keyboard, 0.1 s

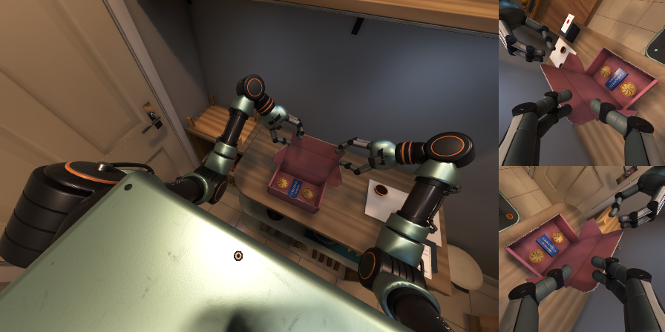R 317 464 329, -56 70 43, -25 -64 73, 27, tips 0 -22 143, 12 21 145, -12 22 145. L 160 464 412, 68 71 -21, -74 64 -21, 26, tips 0 21 143, 12 -22 145, -12 -22 145. Base. Camera 765, 0 85 53, 100 0 0

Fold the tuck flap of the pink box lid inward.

R> d2 r3 w3 k2 e3 j1 x1 L> d2 r3 w3 k2 q3 j1 x8
